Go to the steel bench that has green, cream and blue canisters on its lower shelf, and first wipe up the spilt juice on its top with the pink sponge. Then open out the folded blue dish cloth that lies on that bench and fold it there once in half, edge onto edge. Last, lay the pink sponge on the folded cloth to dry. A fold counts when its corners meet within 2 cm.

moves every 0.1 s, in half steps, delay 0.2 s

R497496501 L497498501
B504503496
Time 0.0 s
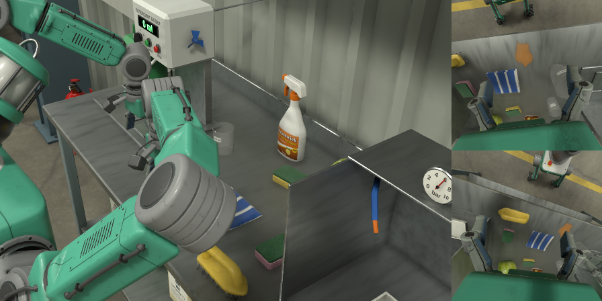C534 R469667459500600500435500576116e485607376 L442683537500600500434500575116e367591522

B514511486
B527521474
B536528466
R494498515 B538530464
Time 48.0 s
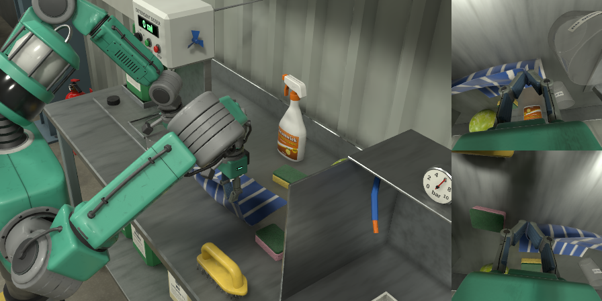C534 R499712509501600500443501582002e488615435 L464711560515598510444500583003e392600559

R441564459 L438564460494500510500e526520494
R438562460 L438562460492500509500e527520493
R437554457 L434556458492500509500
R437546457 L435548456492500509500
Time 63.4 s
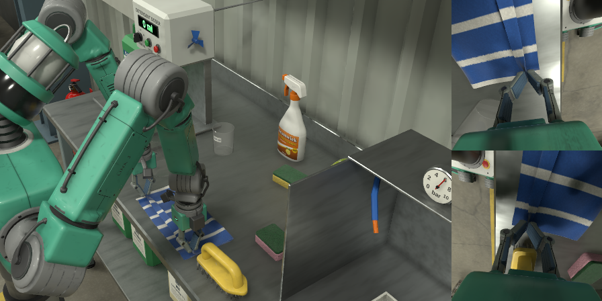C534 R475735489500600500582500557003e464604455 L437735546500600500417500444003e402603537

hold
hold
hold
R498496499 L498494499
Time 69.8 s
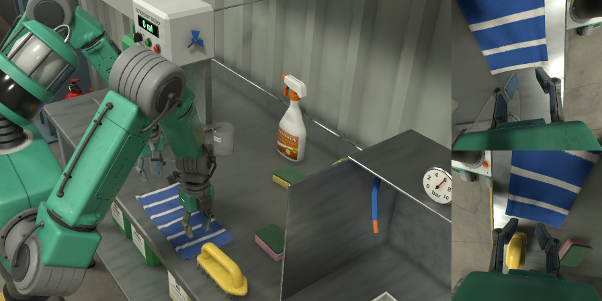C534 R479722493500600500583500556034e464599446 L443722549500600500417500444034e395598541

R543446506500500500540e523496460 L479434500
R563436506500500500540e533500454 L473410498
R578446508500500500540e540512467 L471404497
R594470513500500500521e546526485 L472400505
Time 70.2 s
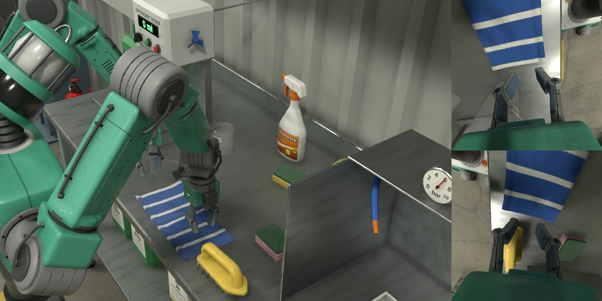C534 R484717494500600500583500556038e465598441 L441716550500600500417500444034e389594540

R600492514e554540499 L471404514
R600508514e556548507 L468414532
R600514514e553554512 L465426553
R594526513e550560517 L465444570
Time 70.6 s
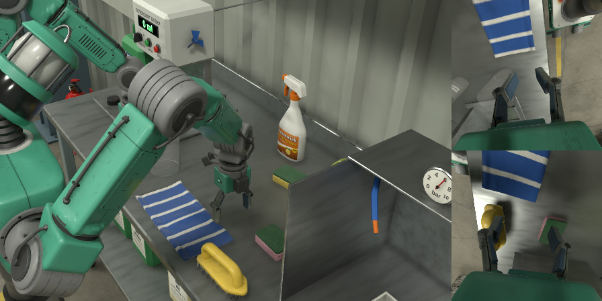C534 R504710496500600500583501556080e475602436 L435695551500600500417501444034e372585538

R584536511e548562521 L466460580e461498547
R553544508e536552521 L474472570e473502551
R523546504 L478480554e482504543
R504530500 L486488529
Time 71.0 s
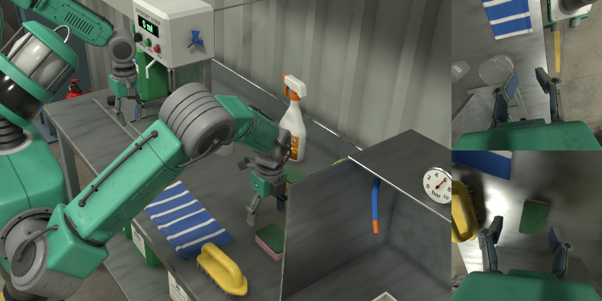C534 R524716498499600499583501556080e486614439 L428682564500600500417500444034e359582544

hold
hold
L499498497
hold
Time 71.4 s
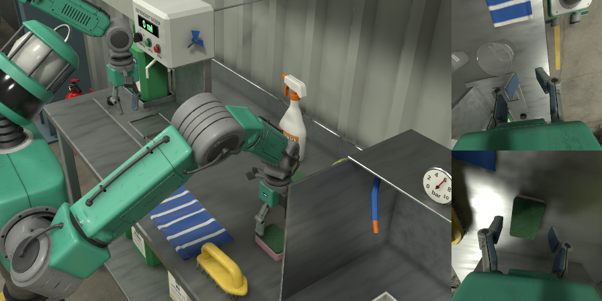C534 R528723499500600499583500556080e489619441 L426680572500600500417500444034e355582550

hold
R502524497500500500506
R505550491
R505558491
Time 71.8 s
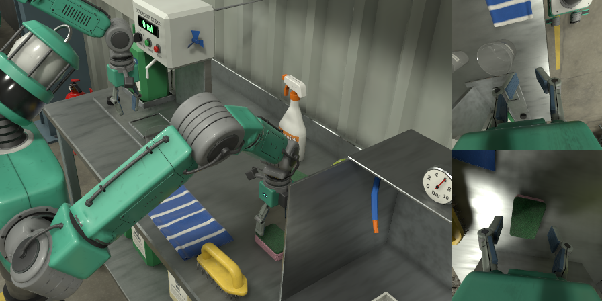C534 R528723499500600500583500556080e489619441 L426680572500600500417500444034e355582549

R500548496
R497526498
hold
hold
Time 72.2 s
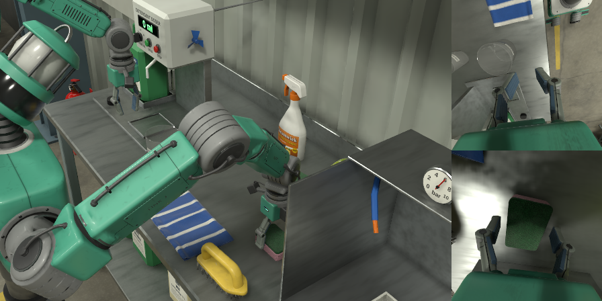C534 R529734498500600499583501556086e491625444 L426680572500600500417500444034e355582549

R498496499500502500460
R498498499500502500460
R498498499500500500460
hold
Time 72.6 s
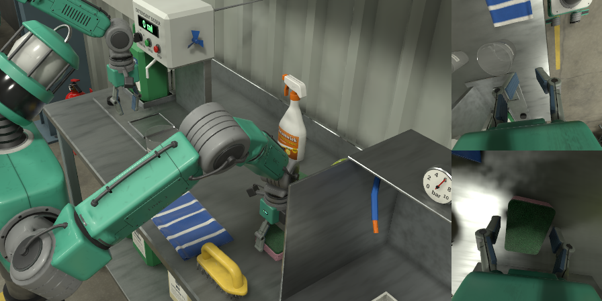C534 R529735497500600499583500556086e491625444 L426680572500600500417500444034e355582549

R498496499501500498469
hold
R498498499500500500500
hold
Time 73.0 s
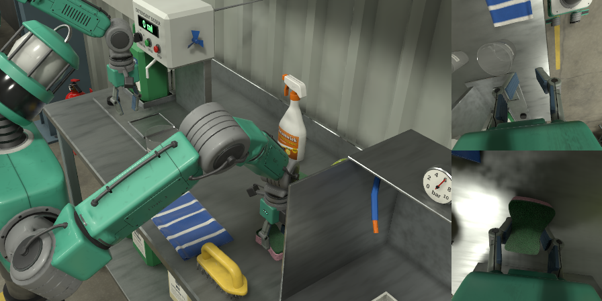C534 R529735498500600500583500556046e491625444 L426680572500600500417500444034e355582549

hold
R486470504
R471444511e483470493
R446438522
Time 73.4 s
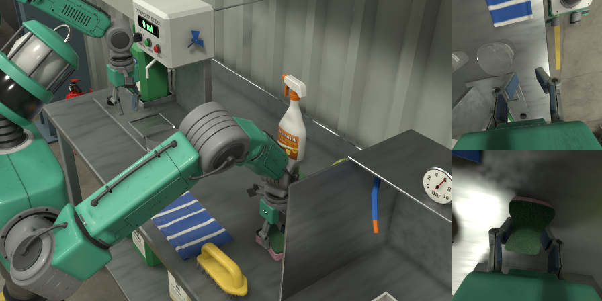C534 R529735498500600500583500556045e491625444 L426680572500600500417500444034e355582549

R424452528
R411468534
R407484537
R406492538e461484535
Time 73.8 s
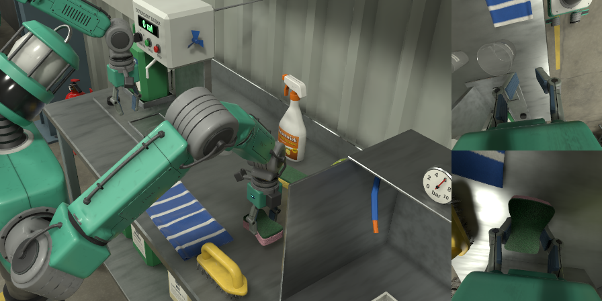C534 R518724502500600500583500556045e485616445 L426680572500600500417500444034e355582549

R405496537e463488536
R407498537e459490539
R406500536e456492540
R405504537e455498541
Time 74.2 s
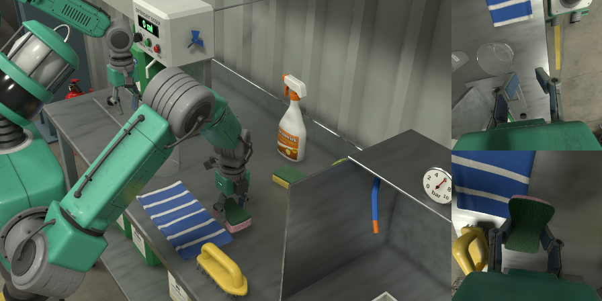C534 R499722510501600500583500556045e475611452 L426680572500600500417500444034e356582549

R407510537500498500500
R417526533
R426538529
R445544519
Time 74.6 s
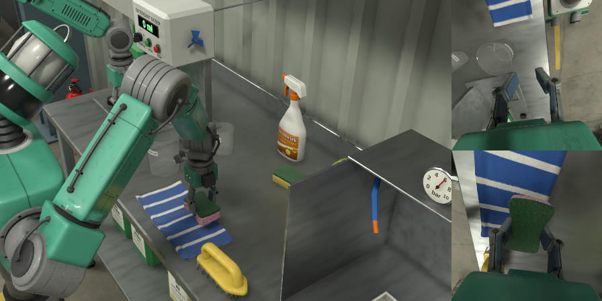C534 R479724519501600499583500556045e464609461 L426680572500600500417500444034e356582549

R464540510e502530529
R485524503
hold
R499498497502500501500
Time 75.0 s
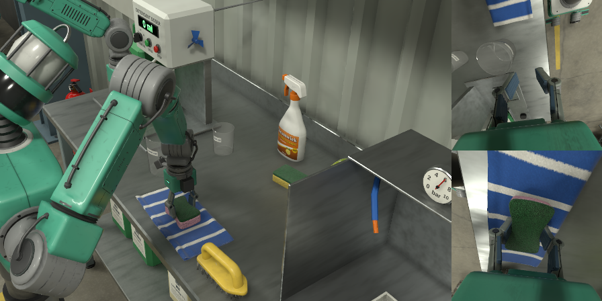C534 R466733524501600499583500556045e458614471 L425680572500600500417500444034e356582549

hold
R499498497500500500540
R501498498500500500540
R501498498500500500540
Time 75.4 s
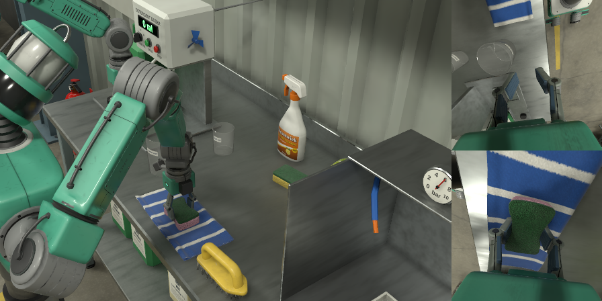C534 R466734524500600500583500556045e459614471 L426680572500600500417500444034e356582549

R499498497500500500538
hold
R499496497
hold
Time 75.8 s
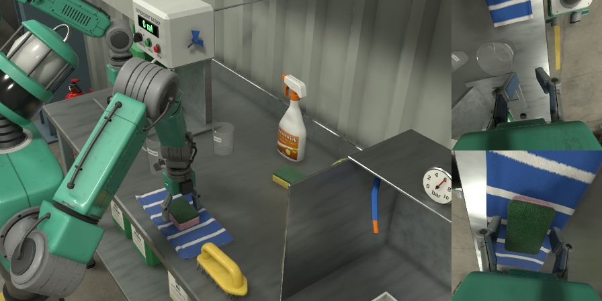C534 R466735524500600499583500556090e459615471 L426680572500600500417500444034e356582549

hold
R499492497
R499466497
R498436496
R497412489
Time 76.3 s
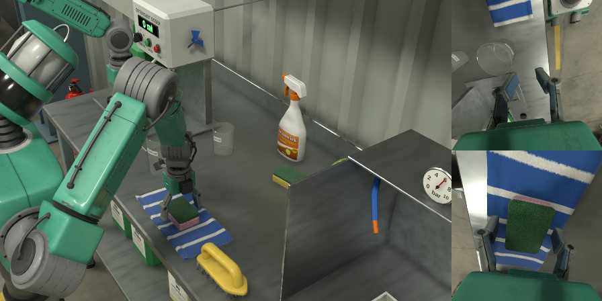C534 R466733524500600499583500556090e459614471 L426680572500600500417500444034e356582549

R494404478e495450444
R486408460e494446434
R481418445
R478426434
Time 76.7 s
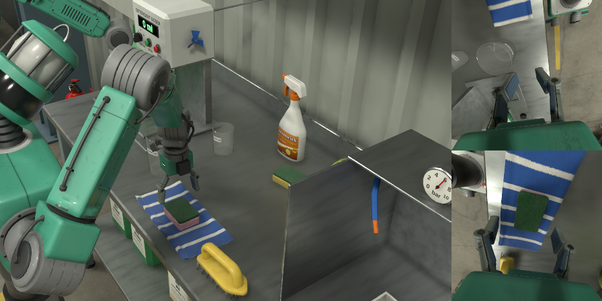C534 R465715522501600500583500556090e456605462 L426680572500600500417500444034e356582549

R476434433
R479448440
R485462454
R492480474
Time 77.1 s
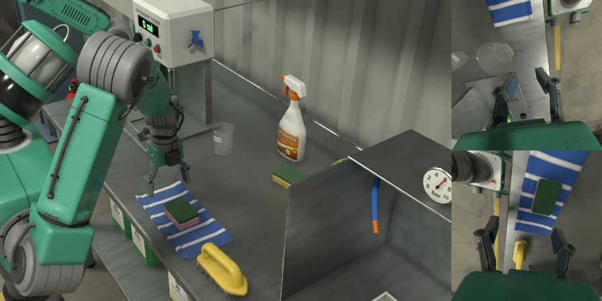C534 R460700509501600500583499556090e451593446 L426680572500600500417500444034e356582549

hold
hold
hold
hold
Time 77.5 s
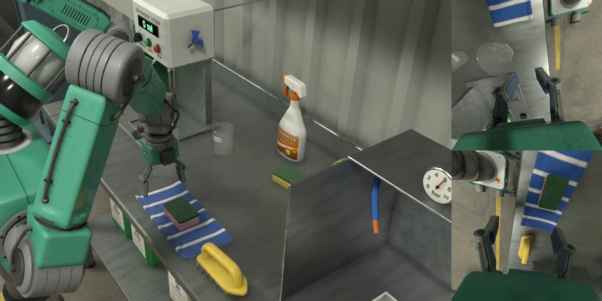C534 R458697504500600500583500556090e449589439 L426680572500600500417500444034e356582550

hold
hold
R500498496
hold
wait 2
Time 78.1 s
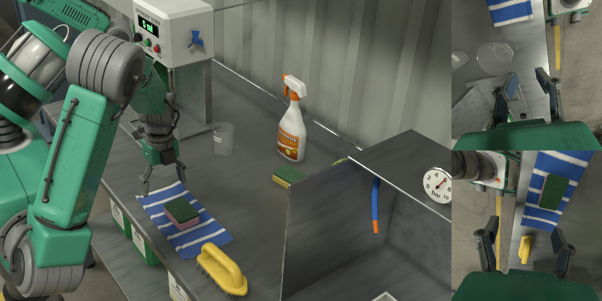C534 R458697504500600499583500556090e449589439 L426680572500600500417500444034e356582550

hold
hold
hold
hold
